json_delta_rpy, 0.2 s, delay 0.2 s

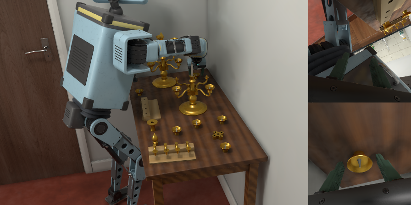R 615 16 30, 16 27 -95, -86 51 0, 68. L 114 27 107, -56 -76 -33, 49 -62 62, 45. Base. Camera -709 -1627 1055, 45 74 -50, 83 -55 -8

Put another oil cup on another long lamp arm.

{"right": {"grip": 0.19}}
